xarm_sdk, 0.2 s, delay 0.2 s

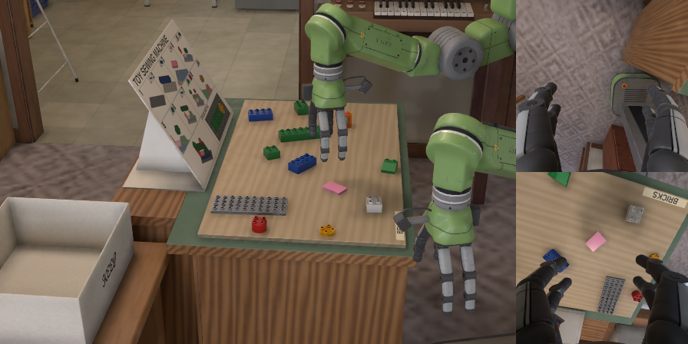R 465 -115 138, 0 0 -100, 0 100 0, 101, tips 18 -59 147, 18 57 147, -18 57 147, -18 -57 147. L 370 343 99, 0 0 -100, 0 -100 0, 126, tips 18 74 147, 18 -74 147, -18 -74 147, -18 74 147. Base. Camera 807 1366 891, -11 -87 -48, -99 14 -2
right.set_servo_cartesian([465.5, -115.0, 137.8, 179.8, -0.1, -180.0])
right.set_gripper_position(678)
right.move_thumb(18.4, -59.1, 146.6)
right.move_index(18.4, 57.5, 146.8)
right.move_middle(-18.4, 57.5, 146.8)
right.move_ring(-18.4, -57.4, 146.8)
left.set_servo_cartesian([369.8, 342.5, 98.7, -180.0, 0.1, -0.1])
left.set_gripper_position(850)
left.move_thumb(18.4, 74.0, 146.6)
left.move_index(18.4, -74.1, 146.5)
left.move_middle(-18.4, -74.1, 146.5)
left.move_ring(-18.4, 74.1, 146.5)
base.move(0.0, 0.0, 0.0)

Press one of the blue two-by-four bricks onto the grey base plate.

right.set_servo_cartesian([485.3, -217.4, 125.5, 180.1, 0.1, -180.5])
right.set_gripper_position(505)
right.move_thumb(18.4, -48.4, 146.8)
right.move_index(18.4, 39.9, 146.8)
right.move_middle(-18.4, 39.9, 146.8)
right.move_ring(-18.4, -39.9, 146.8)
left.set_servo_cartesian([369.9, 342.0, 98.6, -179.9, 0.1, -0.1])
